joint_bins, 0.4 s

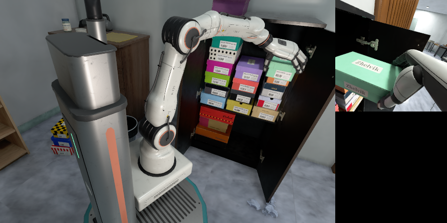R joints 2 8 89 -64 51 79, 757 -137 918, 49 -5 -87, 42 -86 28, 123, tips 21 -9 176, 30 141 179, 5 130 179, -18 130 173, -39 133 153. Torso joints 176. Base. Camera -293 -448 1227, 56 62 -55, 76 -65 4

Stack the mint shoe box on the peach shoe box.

119 159 92 124 140 127 202 128 128 128 128 128 128 128 128 128 128 126 128 128 128 128 128 128 128 128
